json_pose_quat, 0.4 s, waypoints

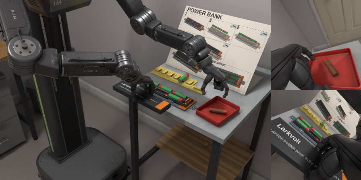R 456 19 88, 0 0 -100, 0 100 0, 52, tips 12 8 105, 17 72 105, 3 72 105, -11 73 102, -23 67 91. L 651 228 67, 12 -23 -97, -92 -38 -3, 43, tips 13 -1 101, 13 -78 102, 5 -37 58, -8 -35 50, -18 -34 46. Base. Camera 1063 -642 708, -57 60 -56, 73 68 -2
{"right": {"position": [0.456, 0.019, 0.088], "rotation": [0.002, 0.002, -1.000, 0.001], "gripper": 0.052, "thumb": [0.012, 0.008, 0.105], "index": [0.017, 0.072, 0.105], "middle": [0.003, 0.072, 0.105], "ring": [-0.011, 0.073, 0.102], "little": [-0.023, 0.067, 0.091]}, "left": {"position": [0.651, 0.228, 0.067], "rotation": [0.061, 0.823, -0.554, 0.114], "gripper": 0.043, "thumb": [0.013, -0.001, 0.101], "index": [0.013, -0.078, 0.102], "middle": [0.005, -0.037, 0.058], "ring": [-0.008, -0.035, 0.050], "little": [-0.018, -0.034, 0.046]}, "base": [0.000, 0.000, 0.000]}

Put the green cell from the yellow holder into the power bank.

{"right": {"rotation": [0.000, 0.007, -1.000, -0.002], "gripper": 0.037, "thumb": [0.014, 0.045, 0.094], "index": [0.017, 0.050, 0.102], "middle": [0.003, 0.059, 0.103], "ring": [-0.010, 0.068, 0.102]}, "left": {"position": [0.626, 0.239, 0.079], "rotation": [0.054, 0.809, -0.576, 0.104], "gripper": 0.044, "thumb": [0.013, 0.000, 0.101], "middle": [0.005, -0.036, 0.062], "ring": [-0.008, -0.033, 0.055], "little": [-0.017, -0.033, 0.050]}}
